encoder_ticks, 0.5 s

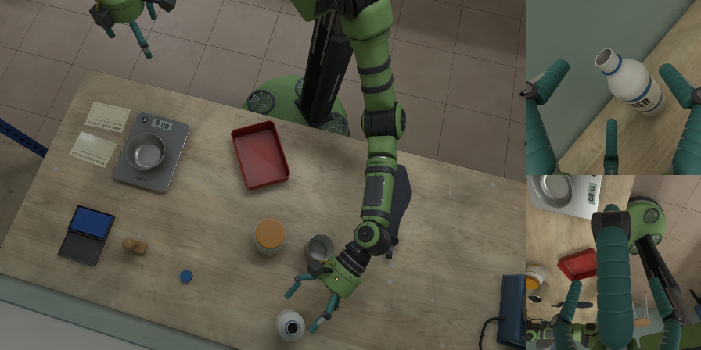R joints 106 10 -90 79 -75 95 -111, 484 11 340, 0 0 -100, 0 -100 0, 102. L joints -6 37 46 70 80 -35 116, 448 704 149, 90 32 -31, 29 -94 -16, 102. Torso joints 834. Camera 498 608 1035, -14 -26 -96, -88 48 0
3254,2163,1020,2944,1194,3134,789,102,1982,2473,2570,2847,2963,1644,3370,102,834

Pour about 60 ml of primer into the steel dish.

3254,2163,1020,2945,1195,3134,789,102,2207,2490,2535,2518,3076,1639,3043,102,834
